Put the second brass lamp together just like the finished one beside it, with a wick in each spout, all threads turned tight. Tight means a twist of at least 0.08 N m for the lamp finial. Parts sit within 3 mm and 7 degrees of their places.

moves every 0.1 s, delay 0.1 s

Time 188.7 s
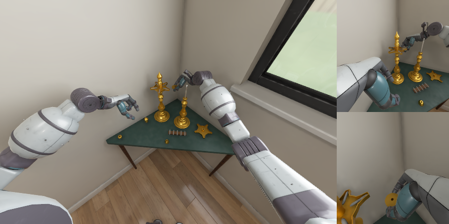C548 R513632435437578507510499599027t521525653i522589654m508556578e586620302 L451628363547588492483501401026t522474653i522410655m509445592e352609253 E506548

R503452477499498500500
R507454473499497500500
R512456470500496500500
R517462466500496500500
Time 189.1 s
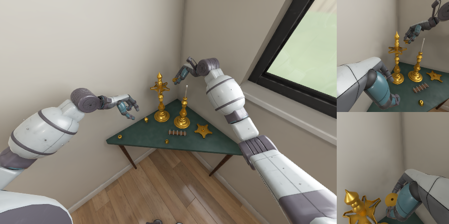C548 R514611425437578506509500600027t521525653i522589654m508556578e593617301 L451628363547588492483501401026t522474653i522410655m509445592e352609253 E506548

R521467464499496500500
R525475465499495501500
R525484469499495501500
R519497478
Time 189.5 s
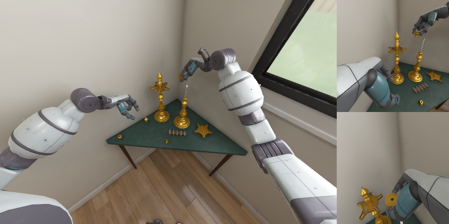C548 R523597410437578503504499600027t521525653i522589654m508556578e604616296 L451628363547588492483501401026t522474653i522410655m509445592e352609253 E506548

R512504488499498500500
R506505495
R502502499
R500500500500499500500
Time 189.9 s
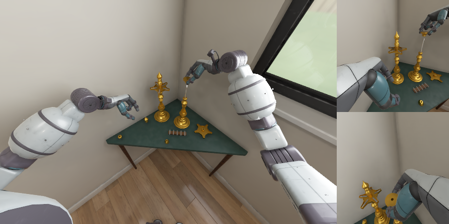C548 R529597403437578501501500600027t521525653i522589654m508556578e610617291 L451628363547588492483501401026t522474653i522410655m509445592e351609253 E506548

hold
hold
hold
R500502499
R500503497
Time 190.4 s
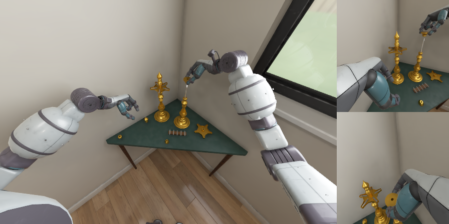C548 R529597403437578500500500600027t521525653i522589654m508556578e610617291 L451628363547588492483501401026t522474653i522410655m509445592e351609253 E506548

R501505497
R501505499
R500505500
R500505500
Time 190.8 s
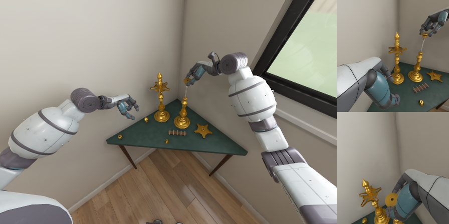C548 R529599402437578500500500600027t521525653i522589654m508556578e610618289 L451628363547588492483501401026t522474653i522410655m509445592e352609253 E506548

R500506500
R500506500
R500505500
hold
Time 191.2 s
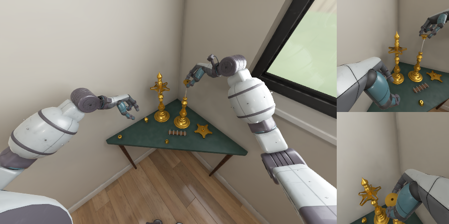C548 R529601402437578500500500600027t521525653i522589654m508556578e610619288 L451628363547588492483501401026t522474653i522410655m509445592e352609253 E506548

hold
hold
R500509500
R500520500
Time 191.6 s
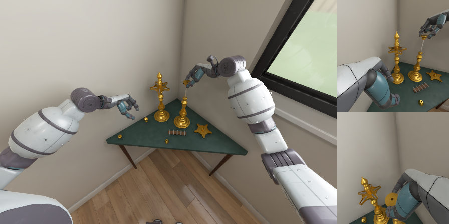C548 R529602403437578500500500600027t521525653i522589654m508556578e610619288 L451628363547588492483501401026t522474653i522410655m509445592e352609253 E506548

R500533500
R501540500
R500540500
R500533500
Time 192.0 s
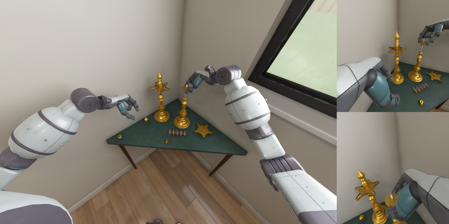C548 R529615403437578500500500600027t521525653i522589654m508556578e610624283 L451629363547588492483501401026t522474653i522410655m509445592e352609253 E506548

R500523500
R500514499t501516497i502484497e502503495
R500506499t501506499i501495499
Rt500499500i500501500
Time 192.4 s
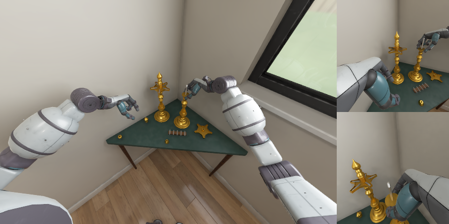C548 R529626402437578500500500600027t521525653i522589654m508556578e609627279 L451628363547588492483501401026t522474653i522410655m509445592e352609253 E506548

hold
Rt500499500
Rt500499500i499500500
Rt500497500i500502500
Rt500493500i500507500m500499504
Rt500493500i499509500m500499507
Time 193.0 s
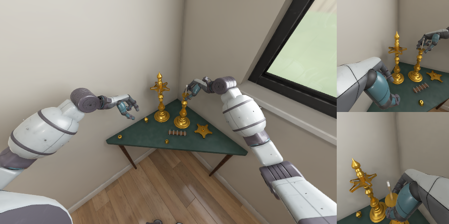C548 R529626402437578500500500600031t521522653i522591655m508556578e609627279 L451628363547588492483501401026t522474653i522410655m509445592e352609253 E506548

Rt500496500i499506500m500500507
Ri500502500m500500507
Rm500500507
Rm500499506
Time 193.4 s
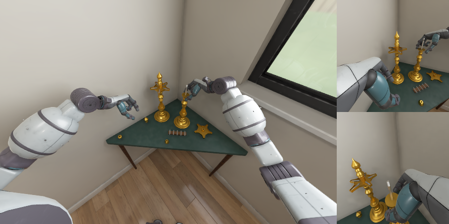C548 R529626402437578500500500600041t521516653i521599655m508555586e609627279 L451628363547588492483501401026t522474653i522410655m509445592e351609253 E506548

Rm500499504
hold
Rm500500501
hold
R501499500
R507497498500502500500
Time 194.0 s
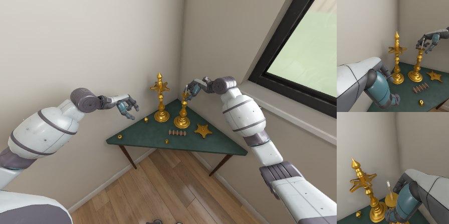C548 R529626402437578500500500600040t521516653i522599655m508554593e609627279 L451628363547588492483501401026t522474653i522410655m509445592e351609253 E506548

R514497495500504499500
R519504491500506499500
R521512487500508499500t500502500i500498500
R523523483500510499500t500505500i500495500
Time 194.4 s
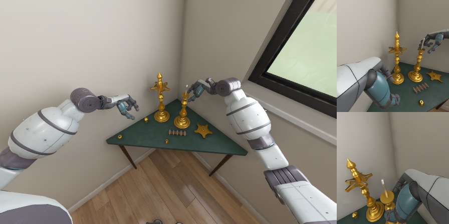C548 R535627400438578505507500600040t521516653i522599655m508554593e612628275 L451628363547588492483501401026t522474653i522410655m509445592e352609253 E506548

R526531481500511498500t500509500i500492500
R528537480499511498500t500511500i501490500
R529539480499511498500t501500500i500499500
R529541481499509498500t501505499i501494499m500500499
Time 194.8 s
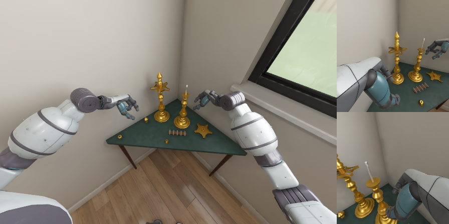C548 R547641392441580514523500597026t521526653i522590655m508554593e616634260 L451628363547588492483501401026t522474653i522410655m509445592e351609253 E506548

R530541482500507498500t500499500i500498500m500500501
R530540483500506498500t499504500i500496500
R530541483499505498500t499503500i500497500m500500501
R530540484499503498500t500504500
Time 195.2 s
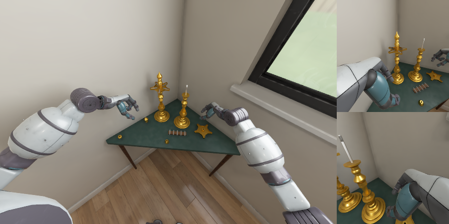C548 R560658385445581520533500594024t521527653i522588655m509554593e619638244 L451628363547588492483501401026t522474653i522410655m509445592e351609253 E506548

R529540484t501507499i501493499m500500498e512497474
R526539486500501498500t500500501i500500501m500500499e510496478
R521537489499501498500t500501500i500499500
R511529493i499502500m500500501
